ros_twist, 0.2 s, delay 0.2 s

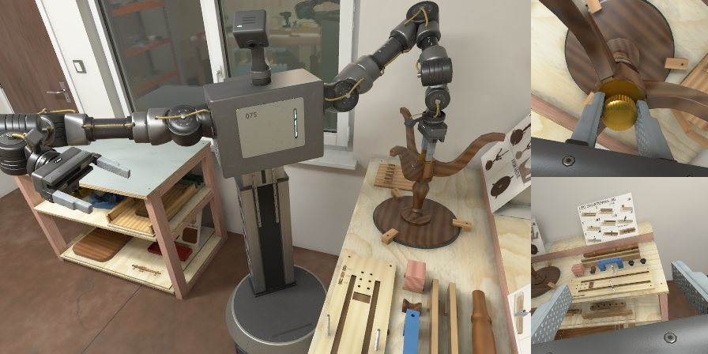R 446 -442 550, 50 80 -34, 84 -55 -3, 110. L 224 520 293, 0 0 -100, -95 30 0, 33. Base. Camera 1100 -264 907, -83 19 -53, 28 96 -9

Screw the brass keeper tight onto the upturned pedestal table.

right_twist: {linear: {x: 0.000, y: 0.000, z: 0.000}, angular: {x: 0.00, y: 0.00, z: 0.00}}
right_gripper: {position: 0.110}
left_twist: {linear: {x: 0.000, y: 0.000, z: 0.000}, angular: {x: 0.00, y: 0.00, z: 0.00}}
left_gripper: {position: 0.048}
cmd_vel: {linear: {x: 0.000, y: 0.000}, angular: {z: 0.00}}
